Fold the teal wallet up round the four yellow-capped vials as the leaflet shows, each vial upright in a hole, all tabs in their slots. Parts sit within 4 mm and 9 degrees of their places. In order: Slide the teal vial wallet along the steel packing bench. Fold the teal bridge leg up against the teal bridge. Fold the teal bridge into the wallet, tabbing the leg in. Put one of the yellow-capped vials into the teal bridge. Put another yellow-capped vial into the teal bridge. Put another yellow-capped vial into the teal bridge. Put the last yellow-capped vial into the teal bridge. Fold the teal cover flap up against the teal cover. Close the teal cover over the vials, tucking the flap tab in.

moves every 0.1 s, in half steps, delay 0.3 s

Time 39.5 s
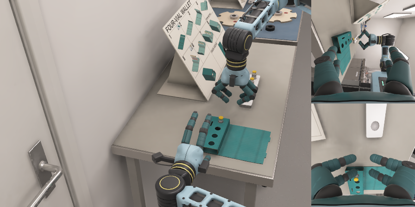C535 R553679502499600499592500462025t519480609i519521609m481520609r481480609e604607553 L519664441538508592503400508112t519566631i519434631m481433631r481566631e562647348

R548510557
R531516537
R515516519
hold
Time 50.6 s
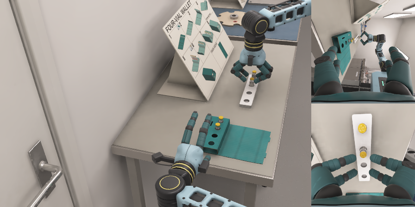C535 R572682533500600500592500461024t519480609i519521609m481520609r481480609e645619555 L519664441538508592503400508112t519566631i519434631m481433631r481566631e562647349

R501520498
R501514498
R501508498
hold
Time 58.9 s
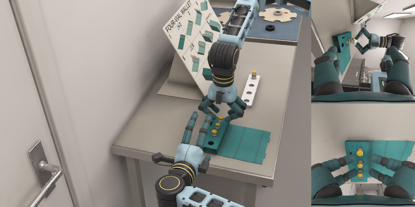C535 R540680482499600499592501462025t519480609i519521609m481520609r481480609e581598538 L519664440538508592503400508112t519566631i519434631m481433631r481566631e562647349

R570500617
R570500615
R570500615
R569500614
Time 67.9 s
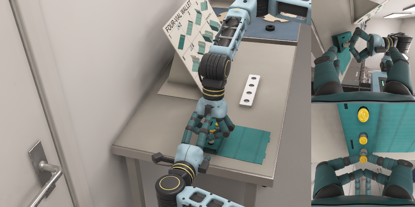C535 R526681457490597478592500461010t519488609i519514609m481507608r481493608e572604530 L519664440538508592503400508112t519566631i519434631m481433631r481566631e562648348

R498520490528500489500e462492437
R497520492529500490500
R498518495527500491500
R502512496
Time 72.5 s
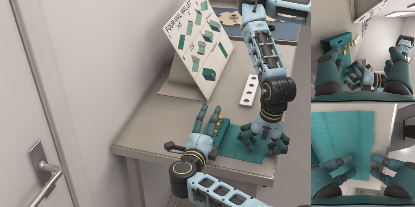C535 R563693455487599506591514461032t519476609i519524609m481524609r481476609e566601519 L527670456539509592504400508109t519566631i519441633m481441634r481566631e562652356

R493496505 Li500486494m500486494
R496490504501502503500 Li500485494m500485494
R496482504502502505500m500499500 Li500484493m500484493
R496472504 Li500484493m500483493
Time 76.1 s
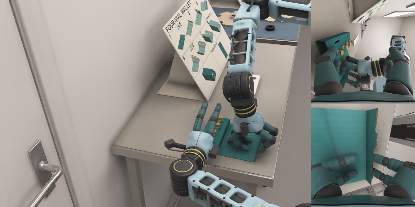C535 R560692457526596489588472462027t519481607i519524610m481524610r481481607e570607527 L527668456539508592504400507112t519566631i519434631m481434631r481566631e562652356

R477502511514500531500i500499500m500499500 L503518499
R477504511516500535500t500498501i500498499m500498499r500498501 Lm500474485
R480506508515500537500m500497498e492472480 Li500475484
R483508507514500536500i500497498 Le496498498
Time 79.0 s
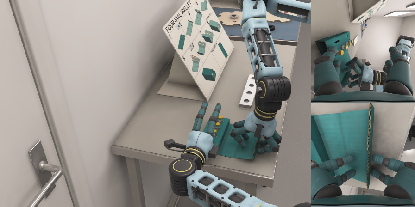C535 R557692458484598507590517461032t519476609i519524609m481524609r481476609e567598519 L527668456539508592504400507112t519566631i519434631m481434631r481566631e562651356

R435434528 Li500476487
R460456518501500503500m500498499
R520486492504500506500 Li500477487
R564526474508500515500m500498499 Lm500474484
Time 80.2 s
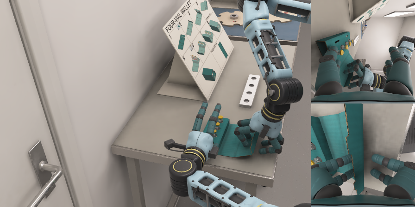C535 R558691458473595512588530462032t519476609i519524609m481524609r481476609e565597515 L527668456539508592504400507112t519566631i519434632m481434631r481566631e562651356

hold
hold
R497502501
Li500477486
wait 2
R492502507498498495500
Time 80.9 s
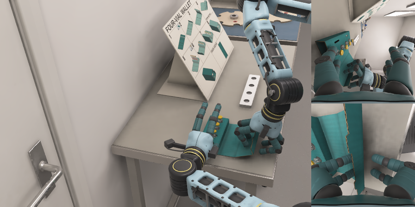C535 R558691458473595512588530462032t519476609i519524609m481524610r481476609e565597515 L527668456539508592504400507112t519566631i519434631m481434631r481566631e562651356

R486502511495496488500
R482492514492496480500 Li500477487
R481480511491498478500
R479470510490498479500
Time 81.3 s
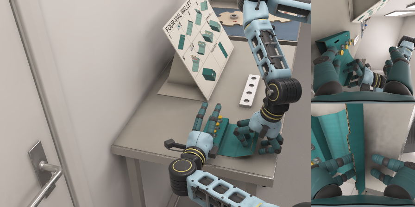C535 R558691458474596511588528463032t519476609i519524609m481524610r481476609e565597515 L527668456540508591504400507112t519566631i519434630m481434631r481566631e562651356

R475468510492500485500e521480526
R478482509e513488515
R480502508501500498500
R477518511503500504500m500500499
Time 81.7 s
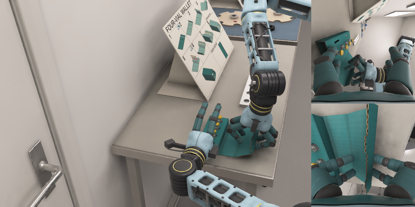C535 R555688460485599506592516463032t519476609i519524609m481524610r481476609e568595521 L527668456539508592504400507112t519566631i519434630m481434631r481566631e562651356

R471524513504500506500 Li500477488
R469526514503500508500
R469524514503500508500
R477518511503500508500
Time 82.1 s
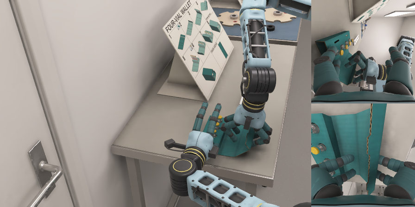C535 R551688461487599506592515463032t519476609i519524609m481524609r481476609e569594523 L527668456539508592504400507112t519566631i519434630m481434631r481566631e562651356

R483506507503500508500
R485484508503500508500i500500499
R485470508
R488486505502500505500 Li500477485
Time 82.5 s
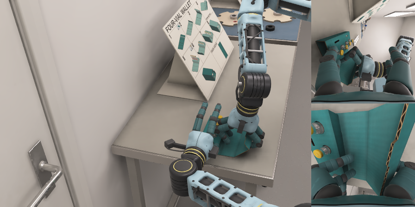C535 R546692463482598507591519463033t519476609i519525610m481525609r481476609e569596522 L527668456539508592504400507112t519566631i519434632m481434631r481566631e562651355

R496514503502500505500i500498499 Li500477485
R499522502m500498499 Li500477485
R499514502t500499501i500499500m500500501r500498501
R491488505499500497500i500500501m500500501 Li500477485
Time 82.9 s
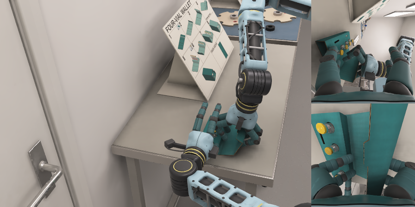C535 R545689464479597509590523464033t519476609i519525609m481525609r481476609e569595522 L527668456539508592504400507112t519566631i519434632m481434631r481566631e562651356

R483470507497500492500t500497503i500502503m500502503r500496503 Li500477485
R474458512496500489500i500502502r500497502
R469456514495500488500t500496503i500503503m500503503r500496503
R462460515493500488500i500502502e516484517
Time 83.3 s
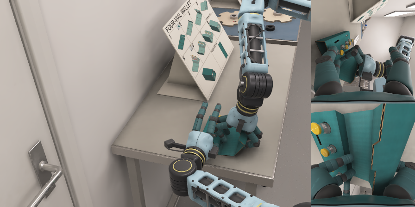C535 R544690464478597509590524464035t519475610i519526610m481526610r481475610e569596522 L527668456539508592504400507112t519566631i519434631m481434631r481566631e562651356

R456466516494500486500t500495504i500505505m500504504r500495505 Li500478487
R451472518493500483500i500505504m500504503
R446480520492500480500t500496503i500505504m500504503r500496503 Li500478488
R445492522493502479500i500503502
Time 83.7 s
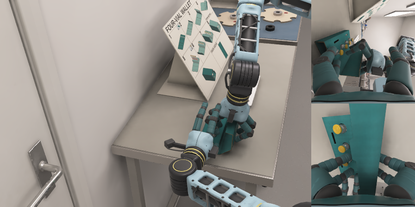C535 R540683466485599506592516464044t519471613i519530614m481531615r481471613e571593525 L527668456539508592504400507112t519566631i519433630m481434631r481566631e562651356

R447498521494502481500t500501500i500500501m500499501r500501500
R461498516495502488500t500504498i500494498m500494498r500505498
R475494510496500494500t500505498i500491498m500491498r500507498 Li500479488m500474483
R483492507497500496500 Li500478489
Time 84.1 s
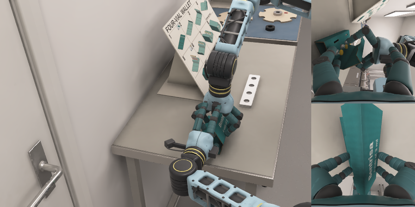C535 R532680469496600502593504463054t519466617i519536618m481537619r481467616e572594527 L527668456539508592504400507112t519566631i519433630m481434631r481566631e562651356

R483492507496500494500i500494498r500503499
R482500509495500491500
R483508507496500489500 Li500478487
R486512506496500489500i500496499
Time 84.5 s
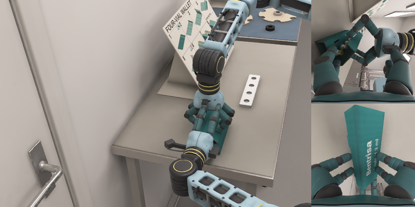C535 R528679470501600499593499463045t519471615i519533617m481534618r481473615e571596526 L527668456539508592504400507112t519566631i519434631m481434630r481566631e562651356

R487512505496500489500t500502498i500496498m500494497r500502498
R488512505495500491500i500496498m500493497r500503498
R494514504495500491500t500503498i500495498m500492497r500504498 Lm500473485
Rt500504498i500494497m500492497r500505497 Li500478486
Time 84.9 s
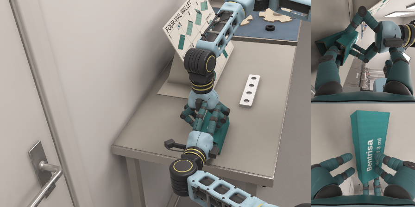C535 R525680471507600497593492463042t519471615i519529616m481533617r481474614e570598525 L527668456539508592504400507112t519566631i519434632m481434630r481566631e562651355

Rt500504498i500494497m500492497r500505497 Lm500474485
Rt500505496i500492494m500491493r500505495
Rt500504496m500491494r500505496
Rt500509494i500489492m500488491r500510494 Li500478487
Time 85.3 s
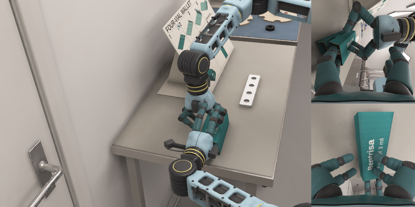C535 R524681472512599495592487463032t519476612i519524613m481526614r481478611e569600525 L527668456539508592504400507112t519566631i519434631m481434632r481566631e562651356

Rt500508496r500509495 Lm500473483
Rt500507497i500493495m500493495r500508496
Rt500498502i500504504m500504504r500495504 Li500478488
R508502497501500498500t500497503i500507506m500506506 Lm500473482
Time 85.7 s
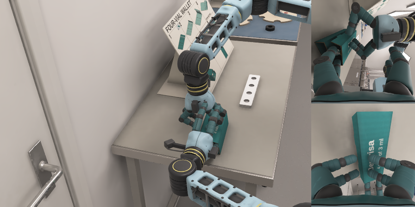C535 R524681472512599495592487463016t519483607i519515606m481515606r481486606e569600525 L527668456540508591504400507112t519566631i519434630m481434632r481566631e561651356

R516502495499500497500i500508507m500508507
R521502493i500507505m500506505e502492501
R519504494499500497500
R513504497
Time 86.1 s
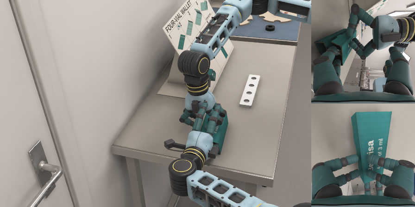C535 R525681471512599495592487463016t519484608i519516608m481515607r481485608e569600525 L527668456539508592504400507112t519566631i519434630m481434632r481566631e562651356

Li500478489
Ri500500501
Ri500499500m500501501
Rt500501499
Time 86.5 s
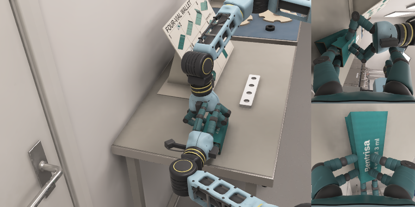C535 R528681471514599495592485463022t519482610i519520611m481519610r481483609e570599525 L527668456539508592504400507112t519566631i519434630m481434631r481566631e562651355

Ri500499499 Lm500473483
R500504500500496500500i500498499m500500501 L502512501498496499500i500477486
R499502497500490500500m500499500 L503500499498486499500
R499504497499488497500i500498499 L502494492498484499500i500477485
R501504498499490497500 L496496476i500479486
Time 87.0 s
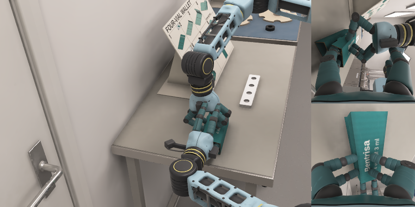C535 R528681470514599495592485463021t519482609i519520611m481519610r481483609e570599525 L527668456539508592504400507112t519566631i519434633m481434631r481566631e562651355

R501506498498494495500 L488498456498494499500i500483487
R501506498497498492500i500499499 L483500440i500486489m500482488
R501508498496500489500m500500499 L476488430i500497497m500498499
R502506496495500487500 L475470429i500513508m500517511
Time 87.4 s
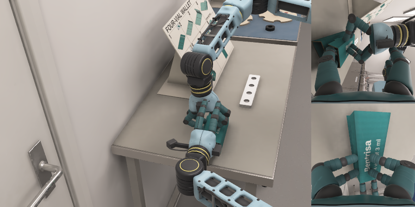C535 R528682470515599495593484468019t519483609i519518610m481518610r481483609e569600524 L527666456532508594503400507112t519566631i519427629m481427627r481566631e564651351

R503506499495500487500 L475460434i500517510m500521513
R503508499496500489500m500499500 L476460441i500514508m500517509
R503508499497500492500 L481468453
R502508501t500499501i500500501 L486476464
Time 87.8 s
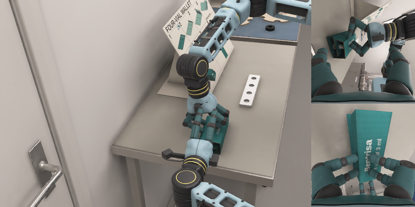C535 R528683470521598493593478470018t519483609i519517609m481518609r481483609e568602524 L523665445531509595502400508112t519566631i519420623m481417622r481566631e565650345

L491484478
R502508501i500501501m500499501
Ri500501502 L499496497
hold
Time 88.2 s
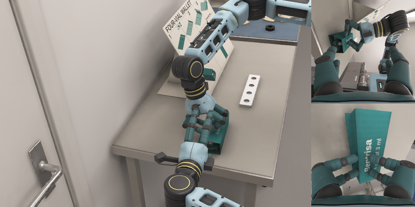C535 R528683470526596491591472470018t519483609i519517608m481518609r481483609e567604522 L519659436531509595503400508112t519566631i519433631m481433631r481566631e565647341

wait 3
Rr500500501
L501502503
Rt500501500i500501503m500499502
hold
hold
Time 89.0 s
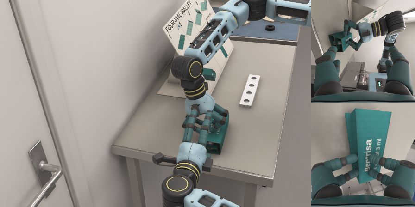C535 R528683470527596491591472470018t519482609i519517608m481518609r481483609e567604522 L519658435531509595503400508112t519566631i519434631m481433631r481566631e565646340

hold
R502504501502500505500
R503500499504500511500i500502503
R503498499505500513500
R504498500505500513500t500500499r500500499
R504498500i500502502m500499500
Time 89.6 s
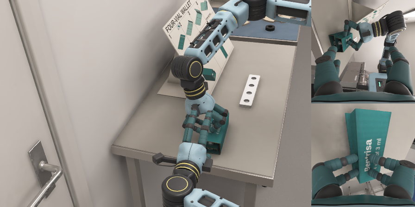C535 R528683470526596491591472470018t519483609i519517609m481517609r481483610e567604522 L519658435531509595503400508112t519566631i519434631m481433631r481566631e565646341

R507500499
R507502499500502500500i500502501
R507502499499500497500m500500499
R504502500
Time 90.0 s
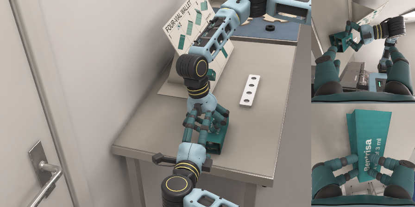C535 R528682470520598494593479470018t519483609i519517610m481517610r481483609e569602524 L518658435531509595502400508112t519566631i519434631m481433631r481566631e565646341

R504502500499500497500t500500501i500501500m500501499
hold
hold
Rr500500501
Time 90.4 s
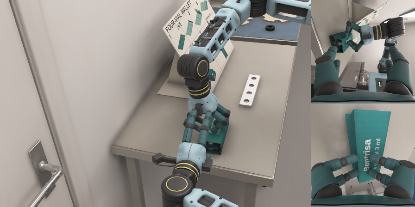C535 R528682470520598493593478470019t519483608i519518610m481516609r481483609e569602524 L518658435531509595502400508112t519566631i519434631m481433631r481566631e565646341

hold
L498502508
Ri500500499 L492508521
L481518542
Ri500499499 L473530565
L466536582e465500590
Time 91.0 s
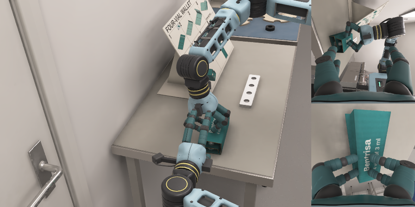C535 R529683470521597493593478469019t519483609i519518610m481517609r481483609e569602524 L518658435531509595502400508112t519566631i519434631m481433631r481566631e565646341

L467536589499498502500
L478532585
L494524575
L506514561
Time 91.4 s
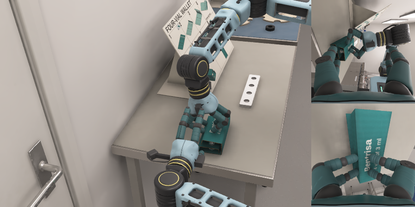C535 R529683470521597493593478469019t519483609i519518609m481517609r481483609e569602524 L514662444532508594502400508112t519566631i519434631m481434631r481566631e561647351

Rm500500501 L512508544
R501498498 L513502529
L512502512
L512500504
